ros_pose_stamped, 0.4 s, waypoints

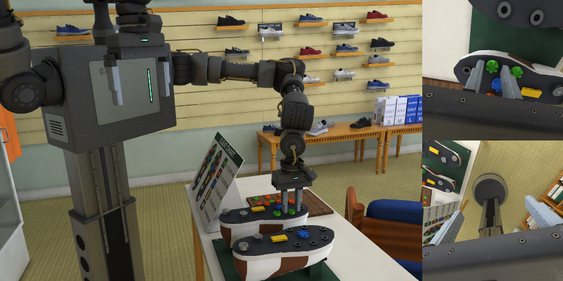R 365 -125 1356, 0 0 -100, 0 -100 0, 110. L 496 286 958, 0 0 -100, -62 -78 0, 31. Base. Camera 908 -529 1442, -64 72 -28, 75 65 -5
right_pose: {position: {x: 0.3652, y: -0.1253, z: 1.3558}, orientation: {x: -1.000, y: 0.000, z: 0.000, w: 0.000}}
right_gripper: {position: 0.1100}
left_pose: {position: {x: 0.4960, y: 0.2861, z: 0.9583}, orientation: {x: 0.944, y: -0.331, z: 0.002, w: 0.000}}
left_gripper: {position: 0.0307}
base: {forward: 0.0000, left: 0.0000, turn_left: 0.000}

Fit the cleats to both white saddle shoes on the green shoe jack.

right_pose: {position: {x: 0.3658, y: -0.1247, z: 1.3554}, orientation: {x: -1.000, y: 0.000, z: 0.000, w: 0.000}}
left_pose: {position: {x: 0.4616, y: 0.3301, z: 0.9889}, orientation: {x: 0.944, y: -0.331, z: 0.001, w: 0.000}}
